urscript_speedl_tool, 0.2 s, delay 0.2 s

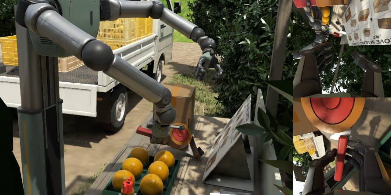R 60 571 1378, -10 66 74, 4 75 -66, 18, tips 0 -19 145, 23 20 146, 0 16 147, -23 12 146. L 299 337 1543, -8 48 -88, 99 17 0, 50, tips 0 35 145, 23 -33 147, 0 -33 147, -23 -33 146. Base. Camera 683, 1 28 96, 100 -3 0

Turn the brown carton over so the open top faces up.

speedl(in_tool([-0.020, -0.001, 0.110, -1.01, 0.22, -0.18]), a=5) # right
rq_move(249) # right
set_thumb([0.000, 0.000, 0.000]) # right
set_index([0.000, 0.000, 0.000]) # right
set_middle([0.000, 0.000, 0.000]) # right
set_ring([0.000, 0.000, 0.000]) # right
speedl(in_tool([-0.001, -0.003, 0.000, 0.00, 0.00, 0.00]), a=5) # left
rq_move(153) # left
set_thumb([0.000, 0.000, 0.000]) # left
set_index([0.000, 0.000, 0.000]) # left
set_middle([0.000, 0.000, 0.000]) # left
set_ring([0.000, 0.000, 0.000]) # left
set_base([0.000, 0.000, 0.00])
